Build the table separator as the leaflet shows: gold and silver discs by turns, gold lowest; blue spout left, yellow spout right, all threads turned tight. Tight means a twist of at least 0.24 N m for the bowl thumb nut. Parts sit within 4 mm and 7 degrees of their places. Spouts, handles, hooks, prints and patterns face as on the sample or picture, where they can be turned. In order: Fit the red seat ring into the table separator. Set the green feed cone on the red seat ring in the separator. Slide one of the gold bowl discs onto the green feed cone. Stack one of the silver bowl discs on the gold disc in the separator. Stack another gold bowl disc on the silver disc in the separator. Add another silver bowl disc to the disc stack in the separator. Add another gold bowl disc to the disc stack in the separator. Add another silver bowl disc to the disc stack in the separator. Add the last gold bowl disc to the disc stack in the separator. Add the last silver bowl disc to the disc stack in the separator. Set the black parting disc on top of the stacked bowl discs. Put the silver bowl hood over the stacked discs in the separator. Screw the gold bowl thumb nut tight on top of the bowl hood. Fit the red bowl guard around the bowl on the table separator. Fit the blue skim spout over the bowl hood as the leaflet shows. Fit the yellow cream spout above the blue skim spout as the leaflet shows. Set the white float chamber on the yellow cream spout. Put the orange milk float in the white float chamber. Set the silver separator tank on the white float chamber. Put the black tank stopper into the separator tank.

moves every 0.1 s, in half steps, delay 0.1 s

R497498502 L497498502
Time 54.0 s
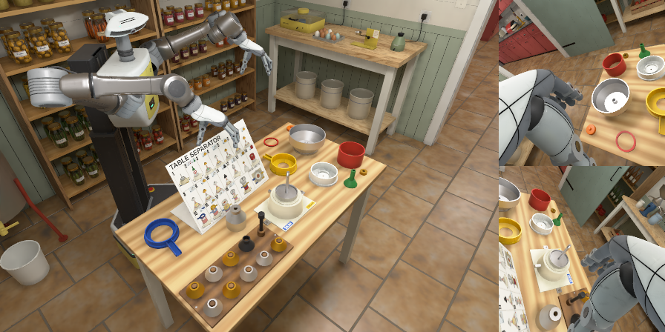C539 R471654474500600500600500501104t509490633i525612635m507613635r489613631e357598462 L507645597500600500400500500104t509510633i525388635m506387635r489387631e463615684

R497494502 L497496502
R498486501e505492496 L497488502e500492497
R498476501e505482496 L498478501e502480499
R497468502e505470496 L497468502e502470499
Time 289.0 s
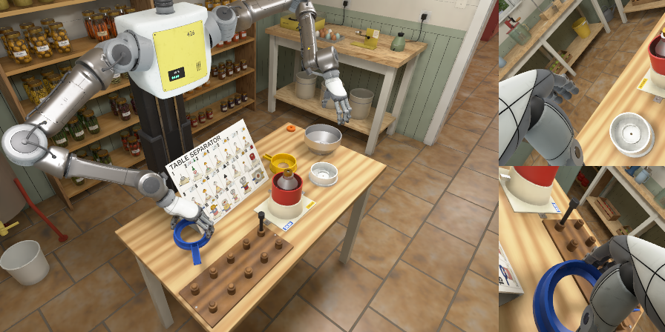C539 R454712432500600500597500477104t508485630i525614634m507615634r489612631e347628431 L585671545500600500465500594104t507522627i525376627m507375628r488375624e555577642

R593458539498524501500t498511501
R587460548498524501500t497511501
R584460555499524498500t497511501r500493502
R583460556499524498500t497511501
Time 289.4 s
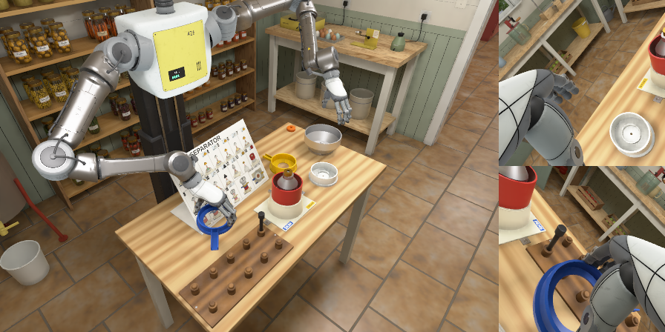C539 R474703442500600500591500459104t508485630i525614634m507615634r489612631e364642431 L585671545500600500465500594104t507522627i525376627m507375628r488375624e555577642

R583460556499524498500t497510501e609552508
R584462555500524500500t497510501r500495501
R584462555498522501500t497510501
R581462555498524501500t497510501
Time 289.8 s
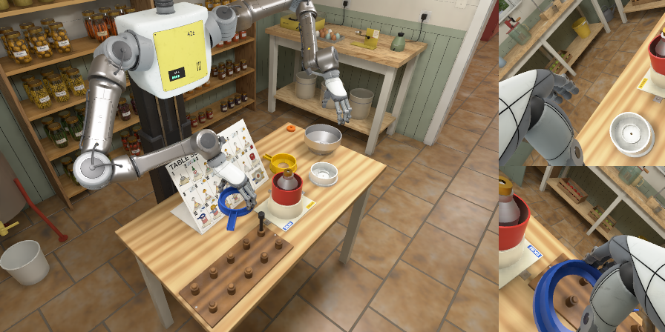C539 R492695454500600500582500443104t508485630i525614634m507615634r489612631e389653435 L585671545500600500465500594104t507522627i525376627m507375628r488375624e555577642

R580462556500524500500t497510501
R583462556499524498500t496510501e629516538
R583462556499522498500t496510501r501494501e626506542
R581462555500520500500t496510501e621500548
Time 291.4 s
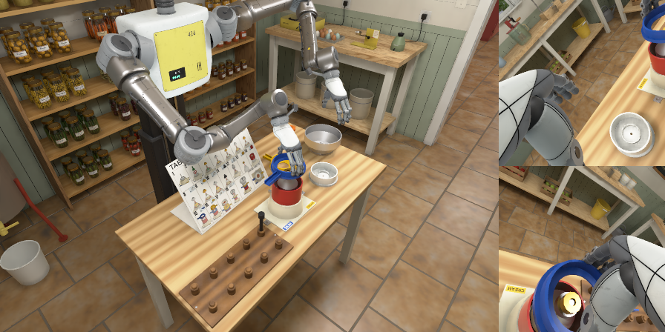C539 R537686484500600500541500409104t508485630i525613634m507615634r489612631e451647459 L586671545500600500465500594104t507522627i525376627m507375628r488375624e555577642

R499500498501502502500t496510501e507490500
R498504497501506504500t496510501i498489503e512484499
R498518497501506504500t496510501e513484498
R500534497502506503500t496510501e512482496
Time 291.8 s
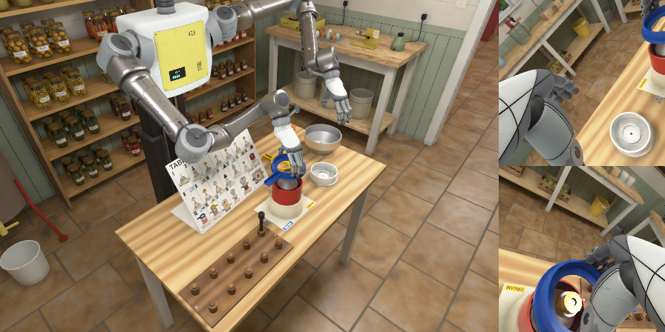C539 R537688483498600501538501408104t508485629i525613634m507615634r489612631e453645459 L586671545500600500465500594104t507522627i525376627m507375628r488375624e555577642

R498546497501504502500t496510501e509486496
R496552498t496510501e501500502
R494546499t496510501
R496534501t496510501
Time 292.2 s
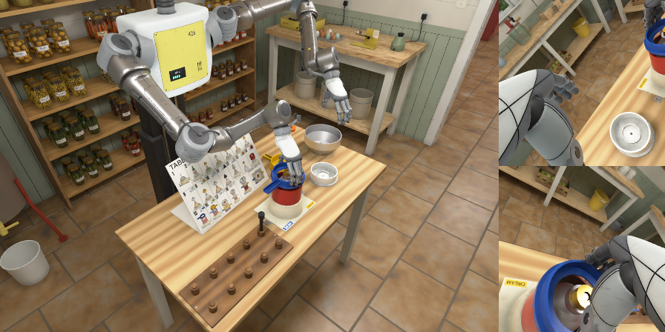C539 R537699483497600501537502407104t508485629i525614634m507615634r489612631e453645459 L586671545500600500465500594104t507522627i525376627m507375628r488375624e555577642

R497524502t496510501
R497514500t497507501i499491502m500494501r500496501
R497506500t499502500i500497501m500498500r500499500
R497502500t500499500i500501500m500501500r500501500
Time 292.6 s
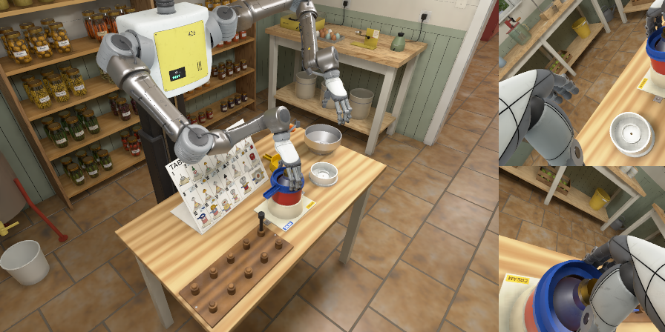C539 R537703483497600501537502407104t508484629i525613634m507615634r489612631e452647460 L586671545500600500465500594104t507522627i525376627m507375628r488375624e555577642

hold
Rt500500499i500500499m500501499r500501500
Rt500500499i500501499m500501499r500501500
Rt500498498i500504497m500503497r500503499
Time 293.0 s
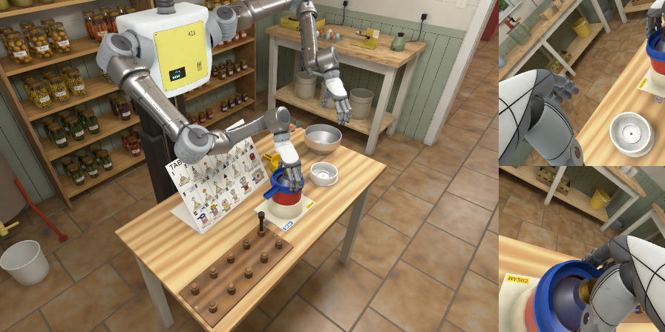C539 R537703483497600501537502407104t508482628i525615634m507616633r489614631e452647460 L585671545500600500465500594104t507522627i525376627m507375628r488375624e555577642

Rt499493498i500509494m500508495r500508496
Rt499492497i500514490r500509495
Rt499495499i500512491r500509494
Rt500500499i500503498m500502499
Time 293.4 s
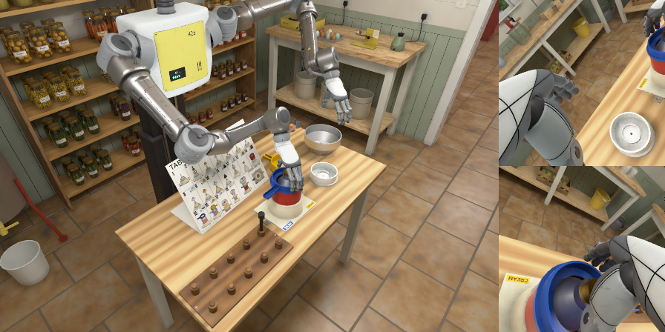C539 R537703483497600501537502407104t507476626i525627626m507624629r489623626e452647460 L586671545500600500465500594104t507522627i525376627m507375628r488375624e555577642

R497492500t500501500i500498502 L490504500500496500500
R497482500500496500500 L486512501500492500500
R488472494500488500500t500501500i500498501 L474526502502484499500
R476466483502478499500 L461540501502476499500
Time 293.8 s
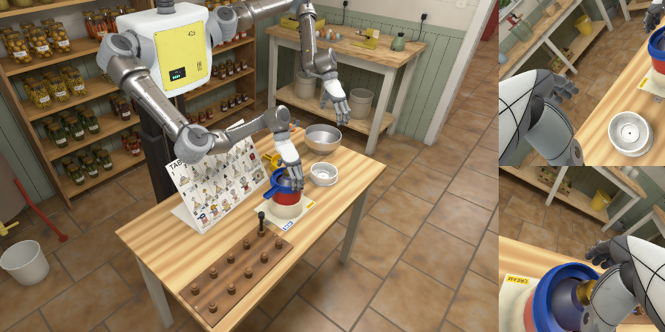C539 R536700482497600501540502409104t507477626i525625627m507625628r489626624e451646458 L583675545500600500459500591104t507522627i525376627m507375628r488375624e555580643

R455462466500472497500e454474430 L450552502500470500500
R435458448499470498500e434468415 L446558500500466500500
R424458439500472500500e419470415 L444560501500464500500
R420462437503476500500e411470421 L445560503500464500500
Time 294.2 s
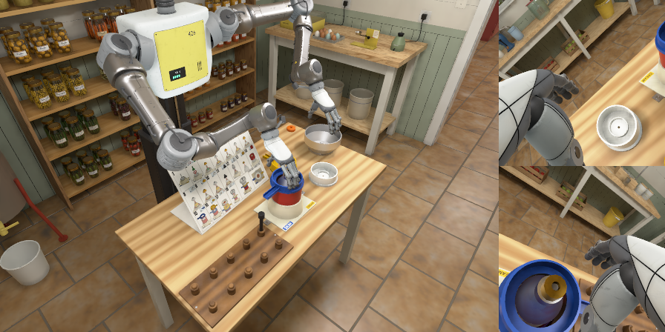C539 R524691472498600500559501419104t508479627i525624628m507625628r489626624e437640440 L572687545499600500437499578104t507522627i525376627m507375628r488375624e556593642

R419466435503478500500e406466427 L448560503499464498500
R419468435500478500500e400460434 L445560503499464498500
R419468435500476500500e395456440 L445560503500464500500
R419468435500474500500e390450446 L445562503503464500500
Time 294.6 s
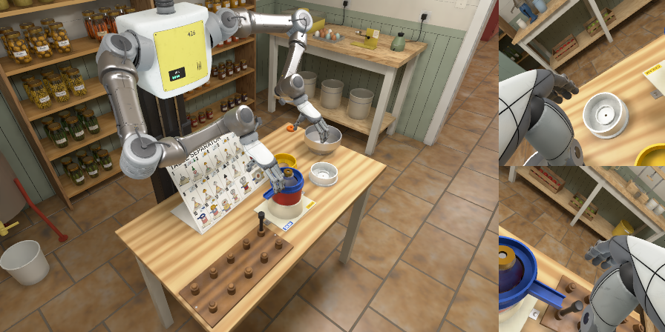C539 R507684458499600500572501431104t508479627i525624628m507625628r489626624e415632425 L561701546500600499418500558104t507522627i525376627m507375628r488375624e556611639

R419470435500472500500e386442454 L447562501502464499500
R419470435503472500500e380436463 L447560501502464499500
R419470435503472500500e380430473 L445562503502464499500
R419468435502472499500e383428485 L445562503502466499500
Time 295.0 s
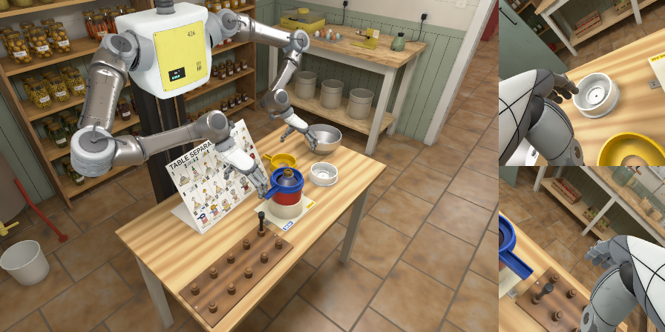C539 R490678444499600500586501448104t508479627i525624628m507625628r489626624e389618417 L550714546500600500405500533104t507522627i525376627m507375628r488375624e553631632

R424468439500474500500e392428494 L448558503500468500500
R430472444500476500500e404424500 L452554502500468500500
R445478458502482499500 L464542501503476500500
R465486471502488499500 L476526500503484500500
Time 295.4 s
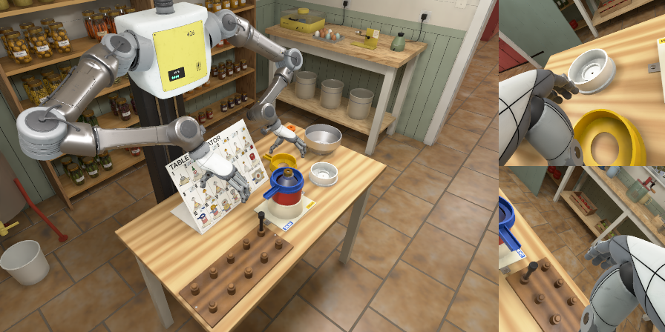C539 R476672432500600500594500465104t508479627i525624628m507625628r489626624e368603417 L540726546500600500401500510104t507522627i525376627m507375628r488375624e546647626

R482492486500494500500 L488512501
L497504502500498500500
R498498501 L500500503
hold
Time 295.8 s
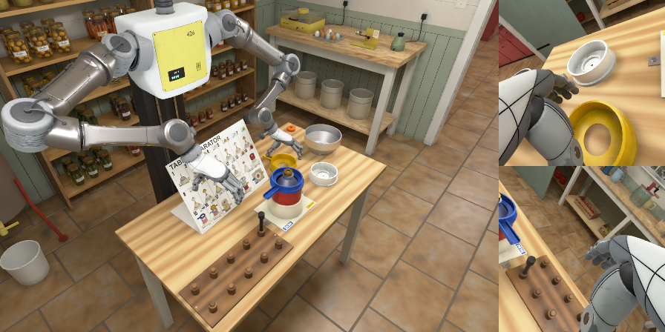C539 R474671430500600500594500467104t508479627i525624628m507625628r489626624e365600417 L539728546500600501400500507104t507522627i525376627m507375628r488375624e545650625

hold
L500506503
L501514502
L501524502e498506494
